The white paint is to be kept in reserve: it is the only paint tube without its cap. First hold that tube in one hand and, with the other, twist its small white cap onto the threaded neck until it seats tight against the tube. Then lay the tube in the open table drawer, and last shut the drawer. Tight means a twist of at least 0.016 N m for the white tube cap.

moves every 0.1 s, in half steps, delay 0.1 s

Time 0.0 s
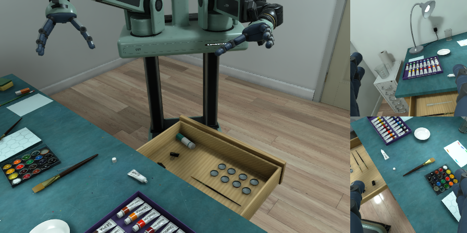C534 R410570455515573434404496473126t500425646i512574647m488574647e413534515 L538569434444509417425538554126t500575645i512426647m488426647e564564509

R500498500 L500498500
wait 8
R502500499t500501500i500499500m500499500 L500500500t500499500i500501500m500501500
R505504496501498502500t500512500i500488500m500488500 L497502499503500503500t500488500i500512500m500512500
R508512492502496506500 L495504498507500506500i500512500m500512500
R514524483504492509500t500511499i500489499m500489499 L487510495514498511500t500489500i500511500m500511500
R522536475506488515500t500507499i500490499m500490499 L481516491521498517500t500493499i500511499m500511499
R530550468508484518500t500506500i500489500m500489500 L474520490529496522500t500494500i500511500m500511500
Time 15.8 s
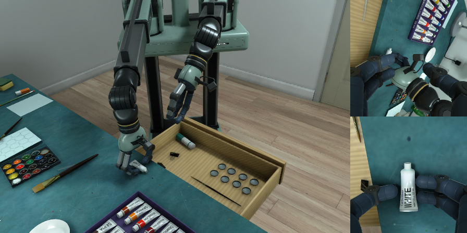C534 R460653409505600495433500426024t500477629i512518631m488519630e457589437 L488610415457570443480431431040t500529645i512472647m488472647e520567475

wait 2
Rm500502501
Rm500502501
Rt500506500i500495500m500496501 Lt500489501i500510500m500510500
Lt500498499i500503499m500503499
Ri500495500 Lt500497500i500504500m500504500
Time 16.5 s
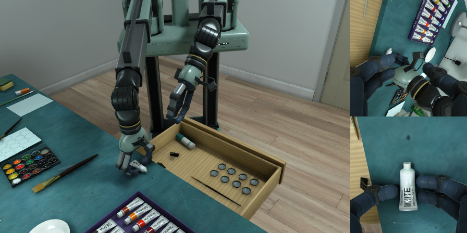C534 R460653409503600497433500426021t500480629i512516631m488518630e457589436 L488609415457570443480431431032t500525646i512476647m488476647e520567475

Rt500499500i500499500m500500501 Lt500497500i500502500m500502500
Rt500501499i500498499m500499500 Lt500495500i500503500m500503500
Rt500503498i500497498m500498499 Lt500497500i500504500m500504500
Li500501500m500501500
Rt500504498i500496498m500497499 Lt500496499i500504499m500504499
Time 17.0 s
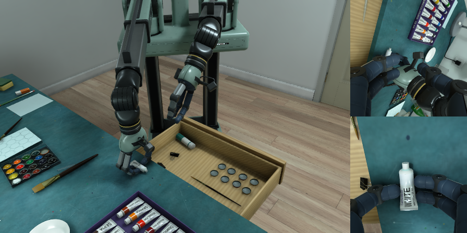C534 R460653409503600497433500426017t500482629i512514630m488516630e457589436 L488610415457570443480431431021t500520645i512481646m488481646e520567475

Lt500499500i500501500m500501500
Lt500496499i500503499m500503499
Ri500497499 Lt500501500i500499500m500499500
Rt500504499 Lt500498500i500502500m500502500
Lt500495499i500504499m500504499
hold
Lt500502501i500499501m500499501
Lt500503501i500498501m500498501
R500492500
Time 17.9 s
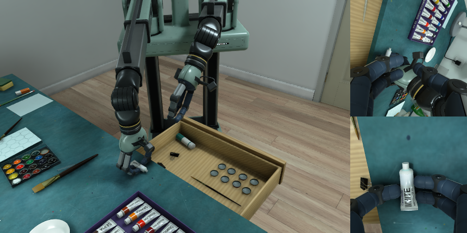C534 R460653409504600497433500426016t500482629i512514630m488516630e457589436 L488609415457570443480431431016t500517645i512484646m488484646e520567475

R500482500
R498460501499498498500 L497500503
R495434504496494495500 L488502507500502496500
R484418509493488488500 L470506517502506490500
R470412515488480481500 L447512528505510482500
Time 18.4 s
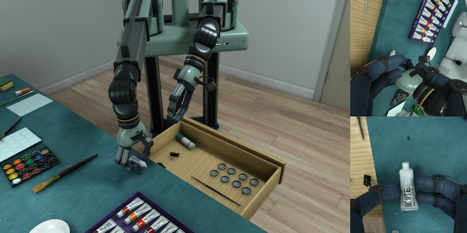C534 R459645409506600495435500424016t500482629i512514631m488516630e455581437 L487610416457571444478431431018t500518645i512483646m488483646e518567476

R455426522483472477500 L425520539509514476500
R445442528480468474500 L409528546511516471500
R437462532478468475500 L400534550512520468500
R433476531476468475500 L394540552514522468500
R431488532474468476500 L395546554514522468500
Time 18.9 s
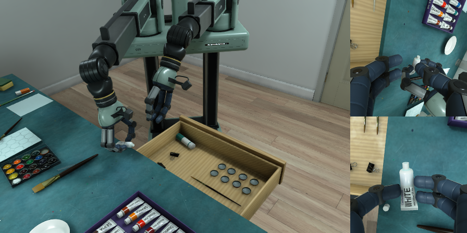C534 R449633414525596485452499412016t500482629i512514631m488516630e437574448 L469617426466582454457443430018t500518645i512483646m488483646e499567477

R431494532473470477500 L397552553517524469500
R434500533471470478500 L404558550517524469500
R434502533471470478500 L412568544518524471500
R434506533469470479500 L426572536515522474500
R432508534469472479500 L447572528515520478500
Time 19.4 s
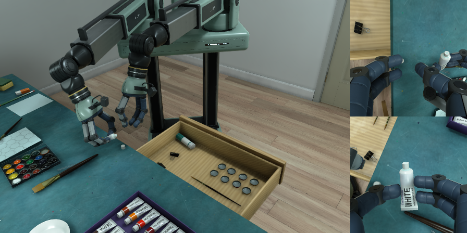C534 R435633421545586474471486405016t500482629i512514631m488516630e416579460 L449630436479593469435463433018t500518645i512483646m488483646e475572476

R432510534467472479500 L466562517513516484500
R428514535467474479500 L482546510509512490500
R430514535469476483500 L493530505506506493500
R433514531472482486500
R446512526478486490500
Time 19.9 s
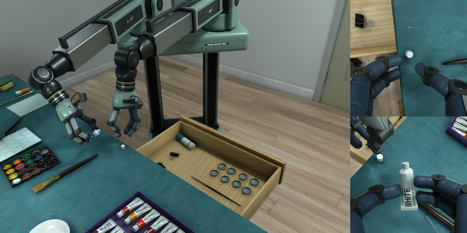C534 R421636428561571466485468407016t500482629i512514631m488516630e395588470 L445639438485596476428473437018t500518645i512483646m488483646e468579474

R459508520483490492500
R473506514
R488502507495496498500
hold
hold
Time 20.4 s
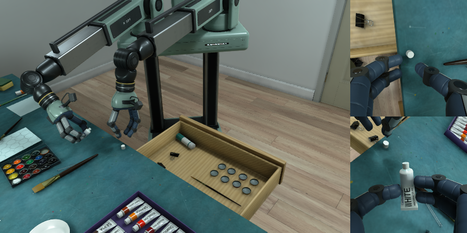C534 R415637430565566463488461409016t500482629i512514631m488516630e388592474 L445640438485596476427473437018t500518645i512483646m488483646e468579474

hold
L499504492502498499500
L496512486506496498500
L494524476511494495500
L493532475515490494500
L492534477515490494500
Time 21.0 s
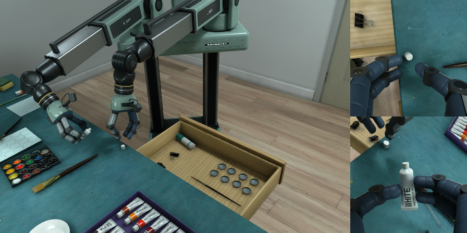C534 R415637430565566463488461409016t500482629i512514631m488516630e388592473 L444642436487597479429477434018t500518645i512483646m488483646e465581468

L495532485513490494500
L498524490509492496500
L500516496
L501508497504498498500
hold
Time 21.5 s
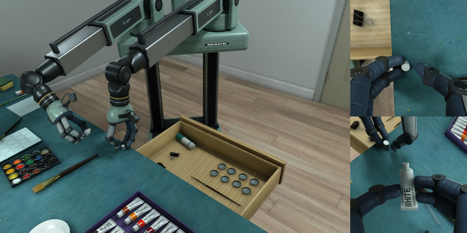C534 R415637430565566463488461409016t500482629i512514631m488516630e388592473 L443648433492599486432484429018t500518645i512483646m488483646e462585463

hold
hold
Lt500496500i500504500m500504500
hold
Lt500496500i500505500
Lt500496500i500505500m500504500
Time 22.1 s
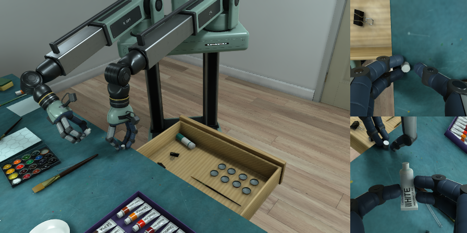C534 R415637430565566463488461409016t500482629i512514631m488516630e388592473 L443648433492599487432485428011t500515645i512486646m488486646e462585462

Lt500496500i500505500
Lt500496500i500505500m500504500
Lt500501500i500505500m500499500
Li500505500
Lt500498499i500501499m500501499
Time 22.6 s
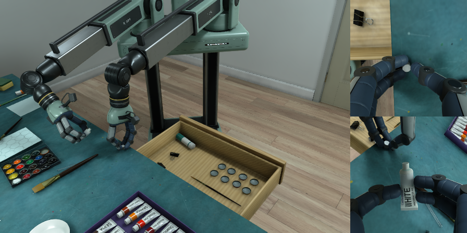C534 R415637430565566463488461409016t500482629i512514631m488516630e388592473 L443648433492599487432485428005t500512646i512492647m488489646e462585462

Lt500495499i500501499m500503500
hold
L501488502
L503476501499500503500m500503499
L503462503498496510500i500502499m500504498
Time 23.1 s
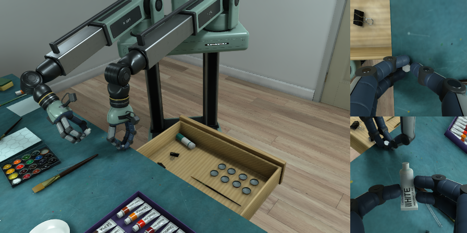C534 R415637430565566463488461409016t500482629i512514631m488516630e388592473 L443648433492599487432485428003t500511645i512493646m488488647e462584462

L507452501498494520500
L508450503498490531500
L509452505497490538500
L507454506497488543500
L505456507498488545500
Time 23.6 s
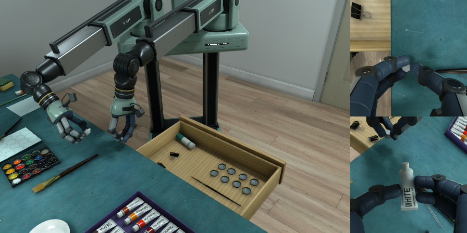C534 R415637430565566463488461409016t500482629i512514631m488516630e388592473 L444639434475596484440472425002t500511645i512494646m488489646e473578466

L502458506500488546500
L501462506500490546500t500496499i500501500
L497464508500490546500
L494466507502490545500
L489468509503490547500t500496498m500504499
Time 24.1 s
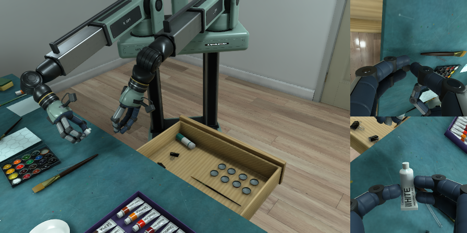C534 R415637430565566463488461409016t500482629i512514631m488516630e388592473 L443631435448583481457455421002t500510646i512494646m488489646e487578470

L485470506505490546500i500502499
L482474508505492546500
L479478507505492546500m500505498
L475482507506494545500
L470486506506494545500
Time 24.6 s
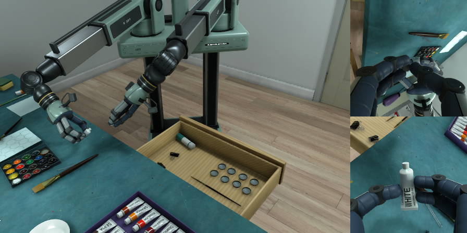C534 R415637430565566463488461409016t500482629i512514631m488516630e388592473 L439625436425563479479447418001t500510645i512494646m488489646e495584472

L465494504506496545500
L463500501506496545500
L465506500507498541500
L469510498506498534500
L477510497504498524500
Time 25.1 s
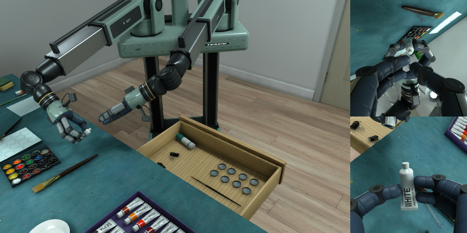C534 R415637430565566463488461409016t500482629i512514631m488516630e388592473 L431624437410538480497448415001t500510645i512494646m488490646e495596472

L484510498503500516500
L491504500501500508500
hold
hold
hold
